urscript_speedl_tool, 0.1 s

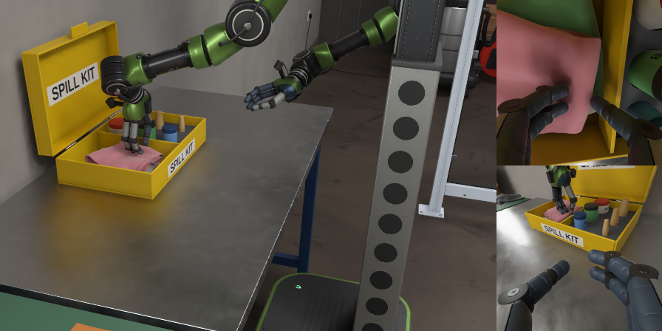R 37 579 1631, -86 37 -36, -38 0 92, 23, tips 0 -20 146, 12 19 147, -12 20 147. L -262 644 1460, 4 99 10, 38 -11 92, 25, tips 0 22 145, 12 -20 146, -12 -20 146. Base. Camera 713, 2 43 90, 100 -4 0

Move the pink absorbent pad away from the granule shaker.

speedl(in_tool([0.000, 0.000, 0.000, 0.00, 0.00, 0.00]), a=5) # right
rq_move(210) # right
set_thumb([0.000, 0.000, 0.000]) # right
set_index([0.000, 0.000, 0.000]) # right
set_middle([0.000, 0.000, 0.000]) # right
speedl(in_tool([0.001, 0.003, 0.014, 0.15, -0.04, 0.00]), a=5) # left
rq_move(205) # left
set_thumb([0.000, 0.000, 0.000]) # left
set_index([0.000, 0.000, 0.000]) # left
set_middle([0.000, 0.000, 0.000]) # left
set_base([0.000, 0.000, 0.00])
